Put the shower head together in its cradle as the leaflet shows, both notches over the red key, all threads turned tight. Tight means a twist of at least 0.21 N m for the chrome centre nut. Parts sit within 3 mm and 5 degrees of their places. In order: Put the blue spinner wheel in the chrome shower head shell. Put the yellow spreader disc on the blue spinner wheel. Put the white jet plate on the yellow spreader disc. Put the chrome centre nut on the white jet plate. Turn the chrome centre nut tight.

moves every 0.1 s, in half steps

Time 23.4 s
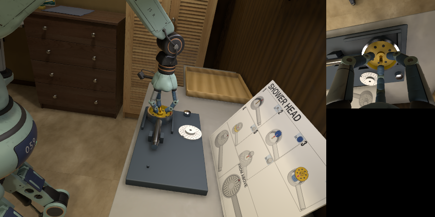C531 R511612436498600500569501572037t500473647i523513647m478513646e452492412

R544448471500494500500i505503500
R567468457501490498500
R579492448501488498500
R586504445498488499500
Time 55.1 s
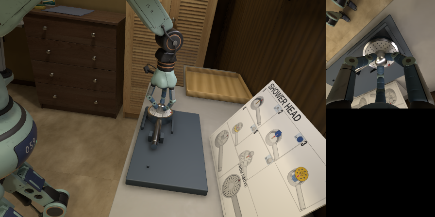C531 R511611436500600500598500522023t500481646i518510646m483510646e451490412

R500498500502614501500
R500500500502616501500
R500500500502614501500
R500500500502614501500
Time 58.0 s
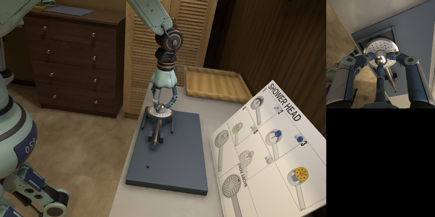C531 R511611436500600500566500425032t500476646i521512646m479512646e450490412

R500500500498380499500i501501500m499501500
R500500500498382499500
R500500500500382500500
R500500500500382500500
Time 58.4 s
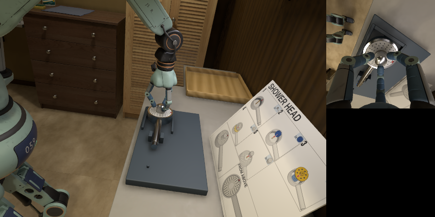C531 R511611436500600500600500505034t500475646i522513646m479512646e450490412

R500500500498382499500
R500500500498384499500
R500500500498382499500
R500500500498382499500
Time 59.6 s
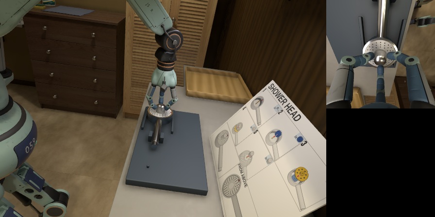C531 R511611436500600500409500542034t500475646i522513646m478512646e450490412

R500500500498382499500
R500500500498390499500
R500500500500432500500
R500500500500474500500
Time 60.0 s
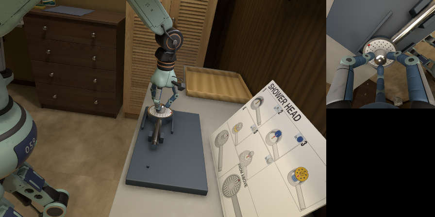C531 R511611436500600500402500480034t500475646i522513646m478512646e450490412

hold
hold
Rt500505500i497498500m503498500
R500502500500502500500
R500502500500510500500t500505500i497498500m503498500
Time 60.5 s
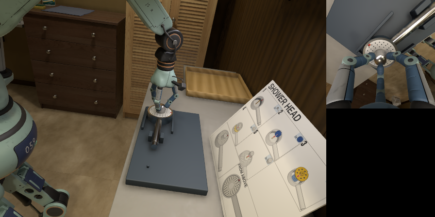C531 R511611436500600500402500480030t500478647i520512646m480511646e450490412

R500502500500522500500t500499500i496498501m503498501
R500502500500538500500i496498500m504498500
R500502500502556501500t500504499i498499499m502499499
R500500500502582501500t500510496i492496495m508495495
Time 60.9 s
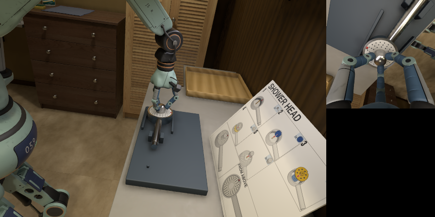C531 R511611436500600500400500508027t500477647i518510647m483511647e450490412

R500500500502602501500t500514495i487493493m513492493
R500500500500612500500t500511496i489494494m511492494
R500498500500616500500t500511496i487493494m511491494
R500498500502616501500t500512495i486492493m513490493
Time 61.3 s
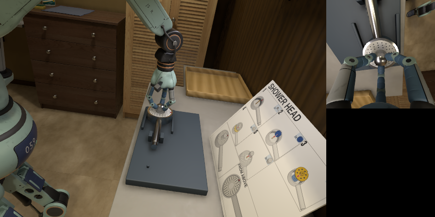C531 R511611436500600500437500578024t500480646i517510646m484511646e450490412

R500500500502614501500i485492492m513490492
R500500500502614501500t500513494
R500500500502614501500
R500498500502612501500
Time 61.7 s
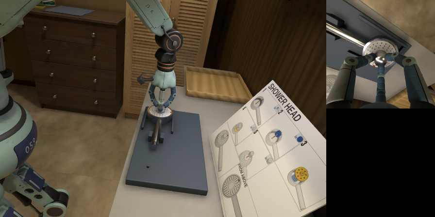C531 R511612436500600500517500599023t500481646i517510646m484511646e451490412

R500498500502614501500
R500500500502614501500
R500500500502614501500
R500500500502614501500
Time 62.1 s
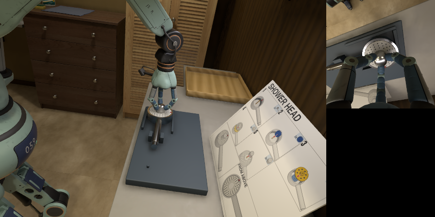C531 R511612436500600500586500551023t500481646i517510646m484511645e451491412

R500498500502616501500
R500498500502616501500
R500500500502614501500
R500500500500616500500
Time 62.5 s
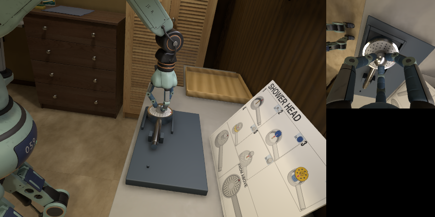C531 R511612436500600500595500468023t500481646i517510646m484511645e451491412

R500500500500614500500
R500500500503614499500
R498500499503614499500i485493493m513490493
R498498499502614501500
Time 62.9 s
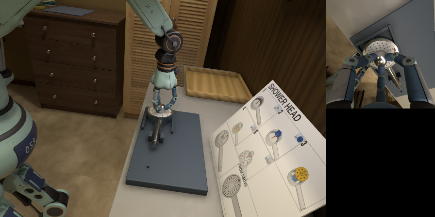C531 R511612436500600500538500407023t500481646i517510646m484511645e451491412

R499500502502614501500
R500500500500614500500
R500500500500614500500
R500500500502616501500
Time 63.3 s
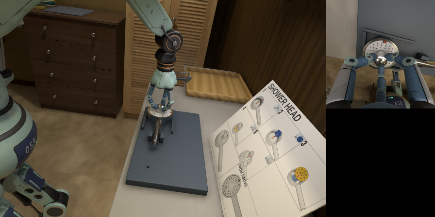C531 R511612436500600500455500411023t500481646i516511646m484511646e451491412

R500500500502606501500
R498500499500566500500
R497500501500524500500
Rt500511495i488494494m511492494
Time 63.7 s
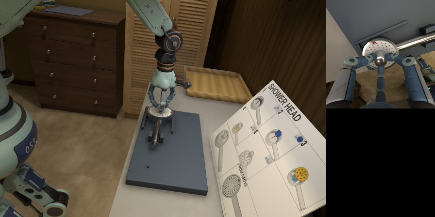C531 R511612436500600500417500445023t500481646i516511646m484511646e451491412

R500500500t500509496i491496496m509493496
Rt500507497i493497497m507495497
R500496500t500502499i497499499m502498499
R500494500500498500500t500499500i501500500m499500500
R500496500500486500500t500497500i502501500m498501500
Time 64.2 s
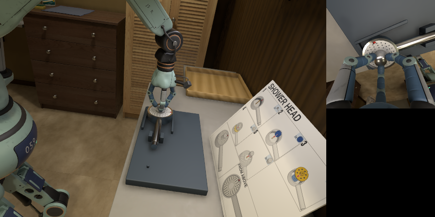C531 R511612436500600500417500444026t500479646i517511646m482511646e451490412

R500498500500466500500t500497500i503501500m498501500
R500498500498432499500
R500500500498402499500
R500500500500390500500t500499500m499500500
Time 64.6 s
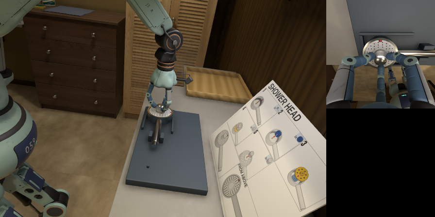C531 R511611436500600500452500412031t500476647i520512646m480512646e450490412

R500500500500388500500i501500500m498500500
R500500500498386499500t500499500
R500500500498384499500t500499500i501500500
R500500500500386500500i501500500
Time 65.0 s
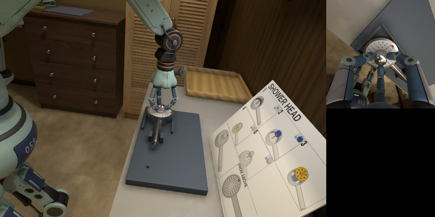C531 R511611436500600500536500407033t500475647i521512646m479512646e450490412

R500500500500388500500
R500500500498386499500
R500500500498386499500
R500500500498386499500
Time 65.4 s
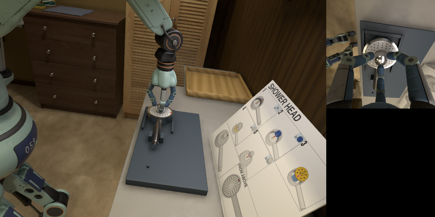C531 R511611436500600500593500464034t500475647i522512646m479512646e450490412

R500500500500384500500
R500500500500386500500
R501500498498388499500
R500500500498388499500
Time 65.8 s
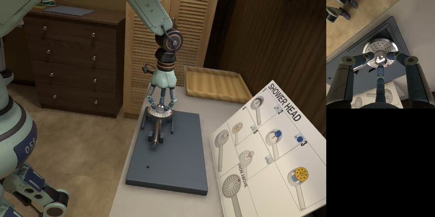C531 R511611436500600500588500548034t500475647i522512646m479512646e450490411

R500498500498386499500
R500500500498388499500
R500500500498386499500
R500500500498386499500
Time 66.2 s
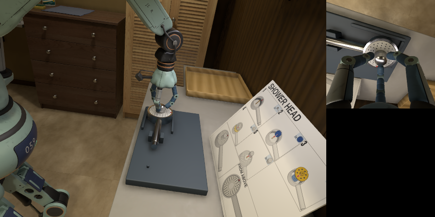C531 R511611436500600500522500598034t500475647i522512646m479512646e450490412

R500500500498386499500
R500500500498386499500
R500500500498394499500
R500500500500432500500
